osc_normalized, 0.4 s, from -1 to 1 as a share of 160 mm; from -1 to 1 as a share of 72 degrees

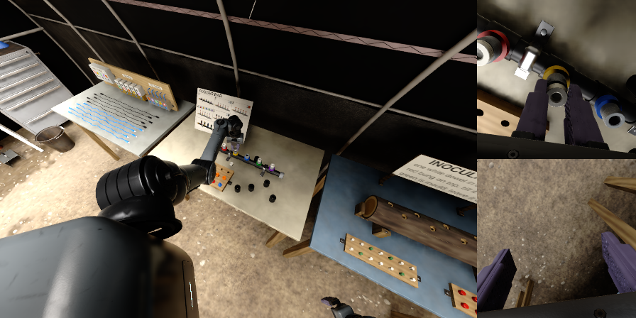R 469 -163 925, 0 0 -100, 0 100 0, 94. L 345 689 928, 0 0 -100, 91 -41 0, 22. Base. Head 73 55. Camera 181 69 1719, 16 55 -82, 96 -29 0

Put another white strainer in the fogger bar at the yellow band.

[0.000, 0.000, 0.000, 0.000, 0.000, 0.000, -1.00, 0.001, -0.001, -0.040, -0.004, 0.007, 0.001, 1.00, 0.000, 0.000, 0.000, 0.000, 0.000]
